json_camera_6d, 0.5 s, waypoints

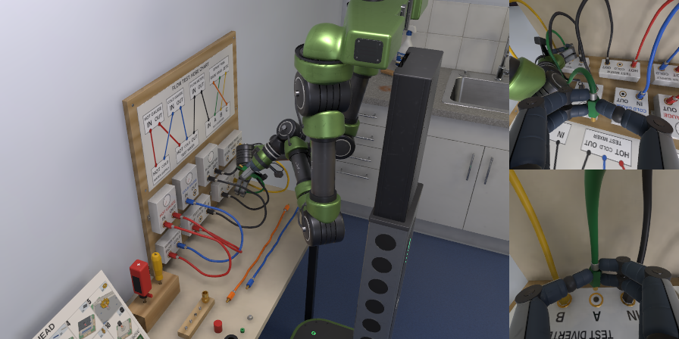R -48 90 2061, -18 78 59, -35 51 -78, 6, tips 0 -10 125, 12 13 131, -12 14 131. L -27 8 1747, -46 36 81, -56 58 -58, 6, tips 0 10 126, 12 -13 132, -12 -13 131. Base. Camera 2106, -1 -84 -54
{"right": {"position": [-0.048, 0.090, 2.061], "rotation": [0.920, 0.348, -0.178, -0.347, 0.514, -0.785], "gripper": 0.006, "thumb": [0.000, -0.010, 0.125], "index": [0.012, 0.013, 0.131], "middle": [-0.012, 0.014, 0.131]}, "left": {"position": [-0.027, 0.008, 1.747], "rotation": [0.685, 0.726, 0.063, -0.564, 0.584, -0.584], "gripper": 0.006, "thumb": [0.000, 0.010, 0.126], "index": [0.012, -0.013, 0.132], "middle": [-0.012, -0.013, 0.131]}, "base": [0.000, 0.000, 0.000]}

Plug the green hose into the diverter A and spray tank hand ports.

{"right": {"position": [-0.074, 0.082, 2.069], "rotation": [0.928, 0.319, -0.192, -0.342, 0.529, -0.776], "gripper": 0.000, "thumb": [0.000, 0.005, 0.115], "index": [0.012, -0.003, 0.120], "middle": [-0.012, -0.003, 0.121]}, "left": {"position": [-0.027, 0.009, 1.746], "rotation": [0.685, 0.726, 0.061, -0.566, 0.583, -0.583], "gripper": 0.000, "thumb": [0.000, -0.006, 0.114], "index": [0.012, 0.005, 0.120], "middle": [-0.012, 0.005, 0.120]}, "base": [0.000, 0.000, 0.000]}
